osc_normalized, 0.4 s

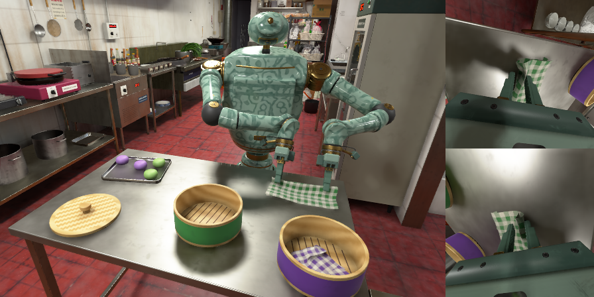R 462 67 26, 45 -11 -89, -86 21 -46, 22. L 499 235 27, 44 -10 -89, 87 -20 45, 22. Base. Camera 1354 -58 554, -90 -9 -42, -11 99 1

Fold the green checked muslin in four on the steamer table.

[-0.175, 0.045, 0.020, 0.033, 0.128, 0.000, 0.60, -0.179, 0.039, 0.016, 0.029, 0.122, 0.002, 0.60, 0.000, 0.000, 0.000]
